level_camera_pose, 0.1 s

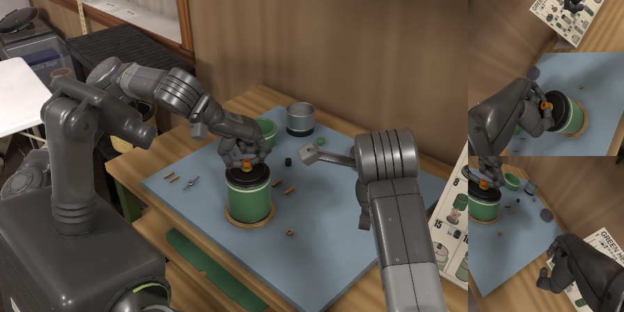R 188 560 586, -1 100 0, 33 1 94, 16, tips 17 25 106, 17 69 108, 6 44 74, -10 40 66, -21 39 59. L -8 600 788, 6 100 4, -98 7 -19, 5, tips 18 -32 106, 18 -60 108, 7 -45 64, -10 -43 56, -22 -42 51. Base. Camera 745, -4 59 81, 100 6 0
R547640396499600500533501594016t500500500i500500500m500500500r500500500l500500500 L498650447506600504402507481005t500500500i500500500m500500500r500500500l500500500 B500500500

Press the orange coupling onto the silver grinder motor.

L498650447506600504402507481000t500498499i501505497r499501501l500500501
